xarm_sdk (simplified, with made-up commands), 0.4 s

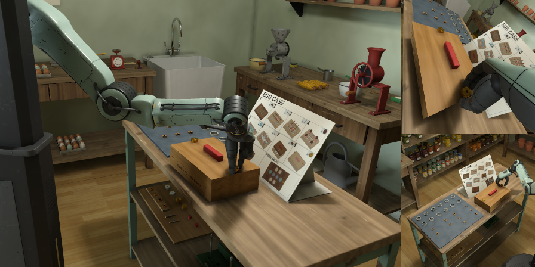R 154 -631 107, -1 -1 -100, 97 -26 0, 34, tips 19 30 148, 31 82 150, 8 83 149, -13 48 79. Base. Camera -1001 -586 674, 93 6 -37, 8 -100 4
arm.set_servo_cartesian([153.6, -631.3, 107.3, -179.7, 0.6, 75.1])
arm.set_gripper_position(250)
arm.move_thumb(19.4, 29.5, 148.3)
arm.move_index(30.8, 82.2, 150.0)
arm.move_middle(7.8, 82.8, 149.4)
arm.move_ring(-13.4, 48.4, 79.3)
base.move(0.0, 0.0, 0.0)

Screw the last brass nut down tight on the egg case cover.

arm.set_servo_cartesian([154.0, -630.9, 107.9, -179.9, 0.0, 97.5])
arm.set_gripper_position(114)
arm.move_thumb(19.5, 40.6, 148.3)
arm.move_index(30.9, 75.3, 150.0)
arm.move_middle(7.8, 72.0, 149.4)
arm.move_ring(-13.4, 48.9, 79.4)
